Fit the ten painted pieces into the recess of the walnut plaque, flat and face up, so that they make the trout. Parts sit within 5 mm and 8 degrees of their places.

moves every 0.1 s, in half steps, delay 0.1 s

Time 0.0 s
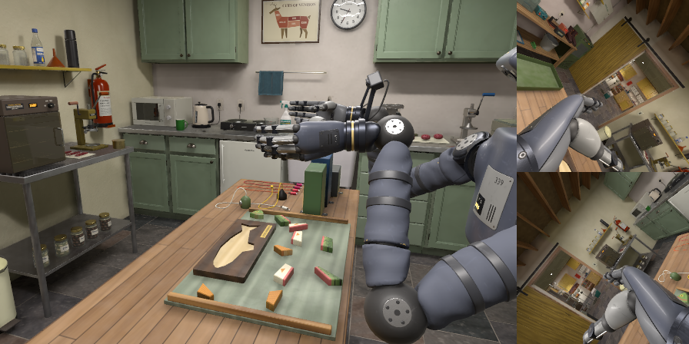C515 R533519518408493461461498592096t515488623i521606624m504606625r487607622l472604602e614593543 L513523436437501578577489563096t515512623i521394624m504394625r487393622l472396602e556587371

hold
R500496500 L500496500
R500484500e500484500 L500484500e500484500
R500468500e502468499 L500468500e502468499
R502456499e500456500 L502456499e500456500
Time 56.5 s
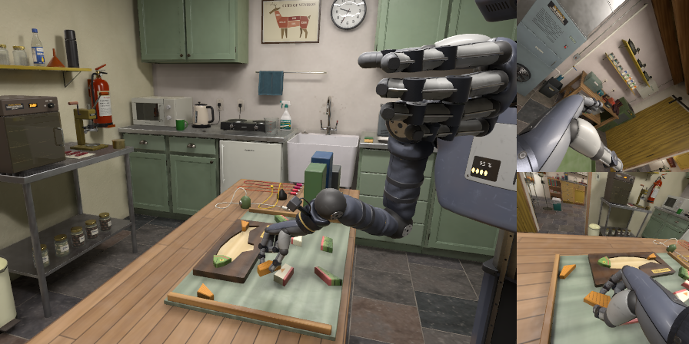C515 R507611451465591479444498583010t515529624i515565625m507545563r490542556l478541551e599598486 L528496330401501512512489599096t515512623i521394624m504394625r487393622l472396602e604560313

R495498526500538500500e476508478
R495500526500538500500e469506488
R492500526500538500500e470506480
R493500525500538500500e476508468
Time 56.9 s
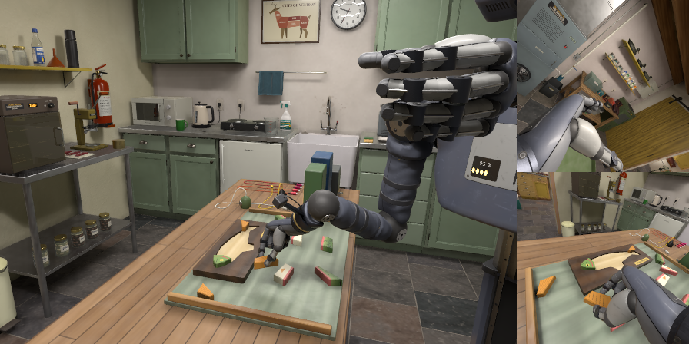C515 R506611457460591489470498595010t515529624i515565625m507545563r490542556l478541551e594600482 L528496330401501512512489599096t515512623i521394624m504394625r487393622l472396602e604560313

R493500525502536499500
R493500525502536499500
R492500526500538500500
R492500526500538500500
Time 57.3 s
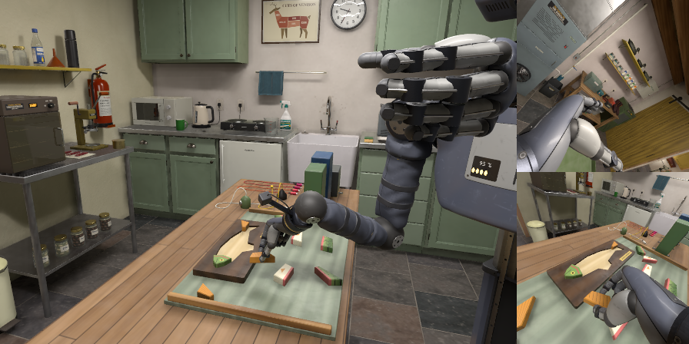C515 R504611463459591500495498600010t515529624i515565625m507545563r490542556l478541551e589601474 L528496330401501512512489599096t515512623i521394624m504394625r487393622l472396602e604560313

R492500526500538500500
R491498524500538500500e475502449
R492498526500538500500e479502431
R492500526500538500500e479498428
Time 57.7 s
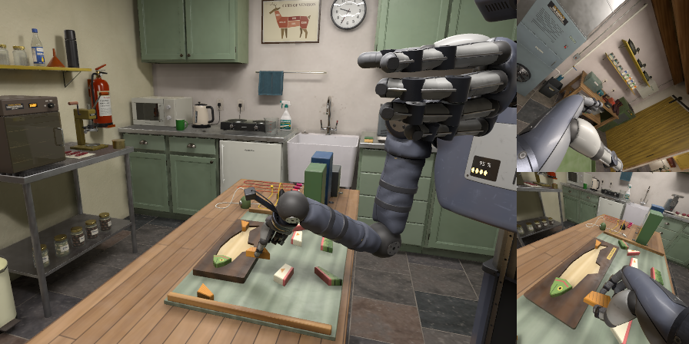C515 R502611469461591511524498597010t515529624i515565625m507545562r490542556l478541551e584602462 L528496330401501512512489599096t515512623i521394624m504394625r487393622l472396602e604560313

R492500526500538500500e473494433
R492500526500538500500e469490438
R492500526502538499500e466488443
R491500524502536499500e459484448
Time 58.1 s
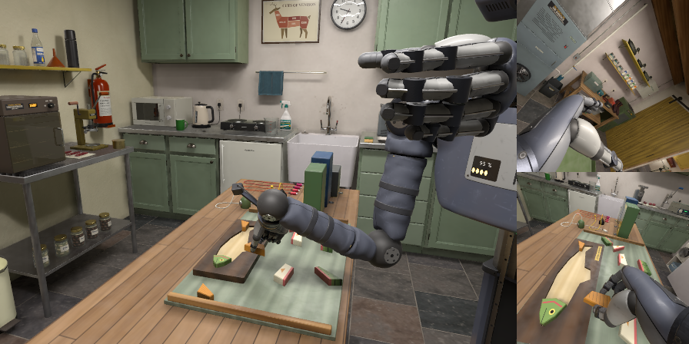C515 R500611475466591522550498586010t515529624i515565625m507545562r490542556l478541551e577600448 L528496330401501512512489599096t515512623i521394624m504394625r487393622l472396602e604560313

R491500524500538500500e457482455
R492500526500538500500e455478459
R490498527501538502500e451474464
R490498527501538502500e449472468
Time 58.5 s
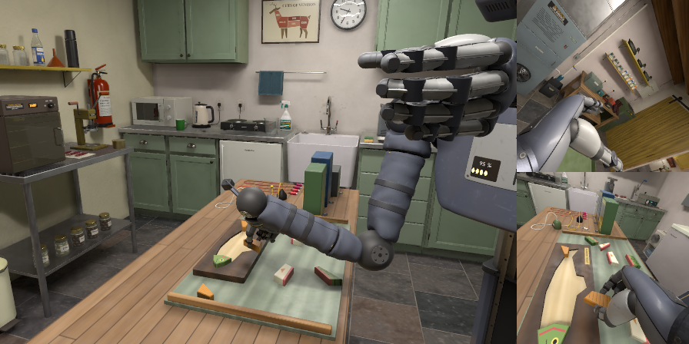C515 R498611482474591532575498566010t515529624i515565625m507545562r490542556l478541551e567595439 L528496330401501512512489599096t515512623i521394624m504394625r487393622l472396602e604560313

R490500527500538500500e445470473
R490500527500536500500e445468479
R490498527500536500500e444464484
R490498527500538500500e441462491
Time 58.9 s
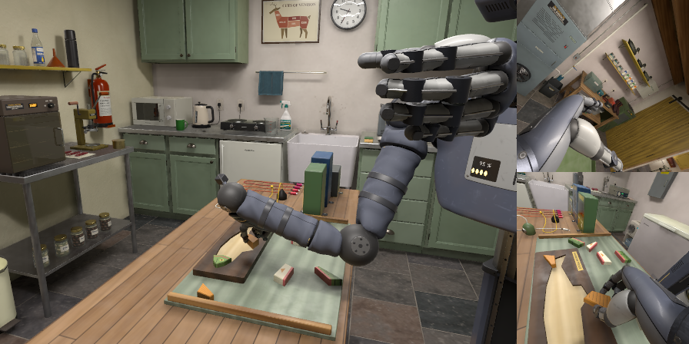C515 R496611488485591538591498542010t515529624i515565625m507545562r490542556l478541551e555588434 L528496330401501512512489599096t515512623i521394624m504394625r487393622l472396602e604560313

R490500527500538500500e440460497
R490502527500538500500e441458501
R489502528500538500500e442456508
R490504527500538500500e443456514
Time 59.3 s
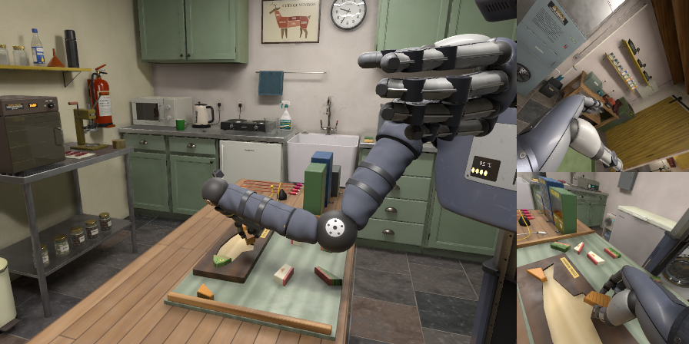C515 R494611494496591540599498514010t515529624i515565625m507545562r490542556l478541551e542579434 L528496330401501512512489599096t515512623i521394624m504394625r487393622l472396602e604560313

R491506529500536500500e447458522
R491510529500534500500e453462530
R492514523500530500500e462468533
R495508514501518502500
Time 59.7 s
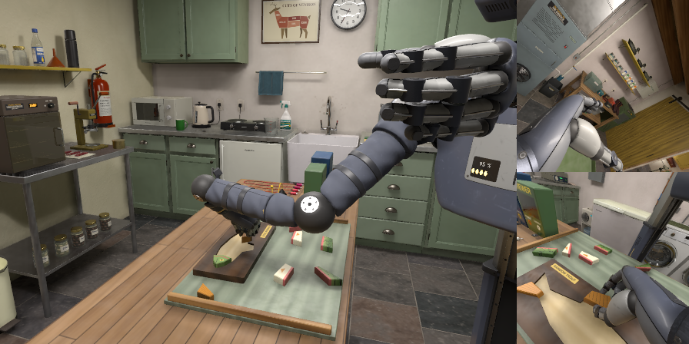C515 R493614499506591540599498489010t515529624i515565625m507545562r490542556l478541551e531570440 L528496330401501512512489599096t515512623i521394624m504394625r487393622l472396602e604560313

R498502504
hold
hold
R501512502500502500500e493492500
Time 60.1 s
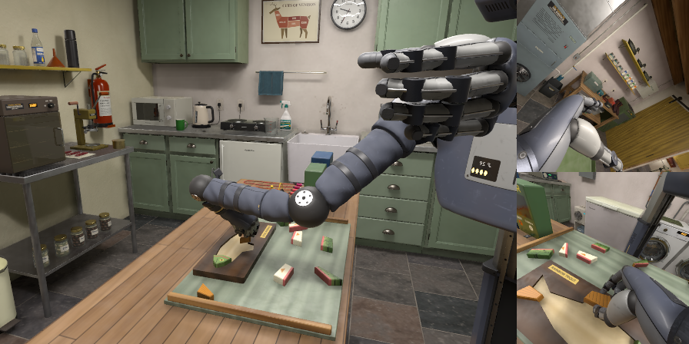C515 R493614499506591541599498489010t515529624i515565625m507545562r490542556l478541551e531570441 L528496330401501512512489599096t515512623i521394624m504394625r487393622l472396602e604560313

R499524506500504500500e488486501
R498520504498504501500e488486501
R500510500e494492499
R502504499500500500500e496496498
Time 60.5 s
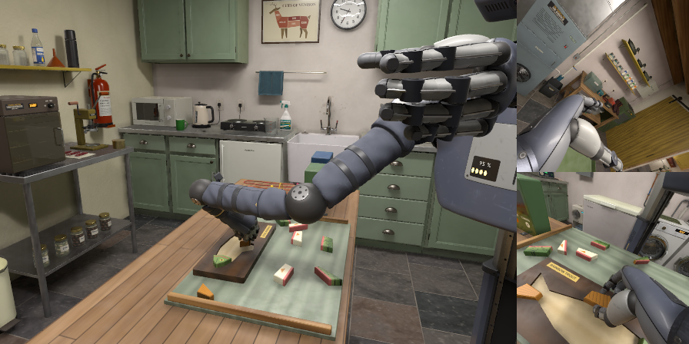C515 R493618500507591540599498486010t515529624i515565625m507545562r490542556l478541551e529567441 L528496330401501512512489599096t515512623i521394624m504394625r487393622l472396602e604560313

R502500499
hold
hold
R500502500
R502504499e498494494
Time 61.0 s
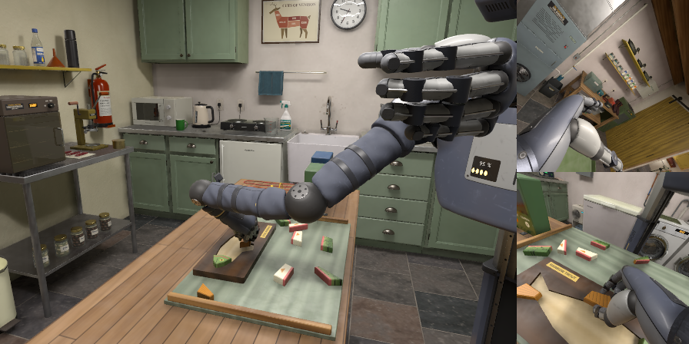C515 R493618500507591540599498486010t515529624i515565625m507545562r490542556l478541551e529567440 L528496330401501512512489599096t515512623i521394624m504394625r487393622l472396602e604560313

R502508499e496492495
R499510498e498492497
R500512500e498498501
R501512502e501502502
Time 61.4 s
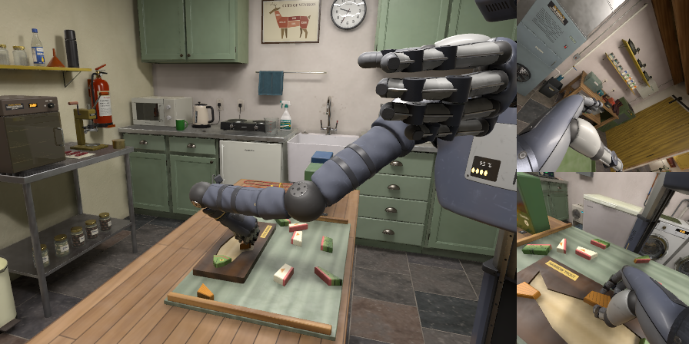C515 R493620500507591540599498486010t515529624i515565625m507545562r490542556l478541551e528566440 L528496330401501512512489599096t515512623i521394624m504394625r487393622l472396602e604560313

R510510500e504502492
R516506498e507500482
R513504498e504496485
R504504499e500494493
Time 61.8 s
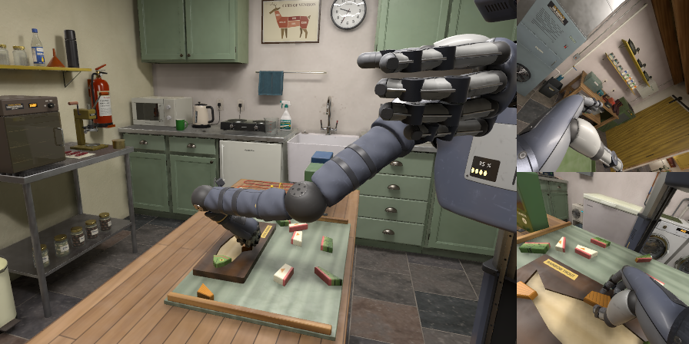C515 R495622500507591540599499486011t515529624i515565625m507545562r490542556l478541551e529566438 L528496330401501512512489599096t515512623i521394624m504394625r487393622l472396602e604560313

R502502499500500500500e498496497
hold
hold
hold
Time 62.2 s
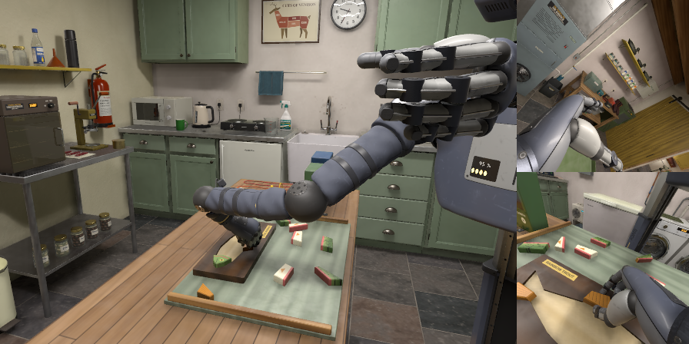C515 R495622500507591540599499486011t515529624i515565625m507545562r490542556l478541551e528565437 L528496330401501512512489599096t515512623i521394624m504394625r487393622l472396602e604560313

Rt500506499i501495499r500501500
R500498500t499500500i500501500r500500499
Rt500499500i500502500r500499500
Rt500498500i500503500r500499500
R502496499t500497500
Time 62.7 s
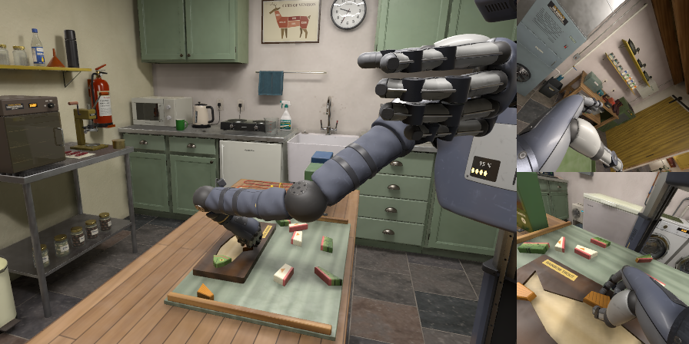C515 R495622500507591540599499486014t515527625i515567625m507545562r490541556l478541551e528565437 L528496330401501512512489599096t515512623i521394624m504394625r487393622l472396602e604560313

R500494500r500501500
R500490500
R500484500i500501500m500499504r500500503l500499502
R500476500t500499500m500498507r500499504l500498505
